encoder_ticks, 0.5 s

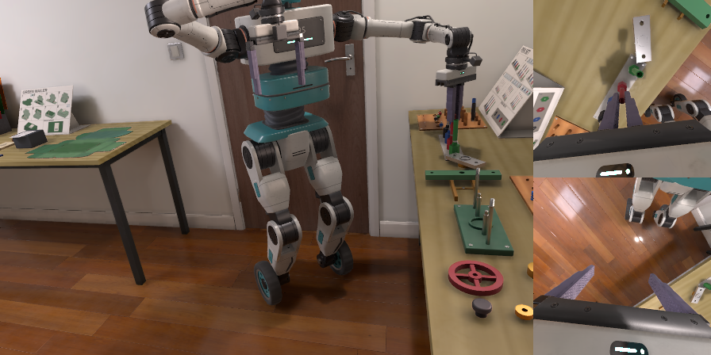R joints 121 50 -98 113 -66 97 -117, 388 -209 1076, 0 0 -100, 0 100 0, 128. L joints 66 65 -70 95 80 -89 -154, 459 393 859, -1 0 -100, -3 -100 0, 14. Torso joints 360. Base. Camera 1389 -687 1264, -86 34 -39, 42 90 -13
3420,2615,934,3331,1298,3149,716,128,2795,2792,1249,3127,2957,1039,296,14,360,0,0,2048

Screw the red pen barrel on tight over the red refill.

3420,2615,934,3331,1298,3149,716,128,2795,2792,1250,3127,2957,1039,296,29,360,0,0,2048
